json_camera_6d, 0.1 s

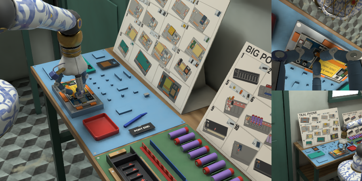R -198 12 1246, 0 85 53, -50 -46 73, 16, tips 0 -16 133, 14 8 133, -14 8 133. Base. Camera 717, 0 -85 -53
{"arm": {"position": [-0.198, 0.012, 1.246], "rotation": [-0.868, 0.260, -0.423, -0.496, -0.463, 0.734], "gripper": 0.016, "thumb": [0.000, -0.016, 0.133], "index": [0.014, 0.008, 0.133], "middle": [-0.014, 0.008, 0.133]}, "base": [0.000, 0.000, 0.000]}

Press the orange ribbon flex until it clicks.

{"arm": {"position": [-0.203, 0.009, 1.254], "rotation": [-0.869, 0.259, -0.422, -0.495, -0.463, 0.735], "gripper": 0.008, "thumb": [0.000, -0.011, 0.133], "index": [0.009, 0.005, 0.133], "middle": [-0.009, 0.005, 0.133]}, "base": [0.000, 0.000, 0.000]}
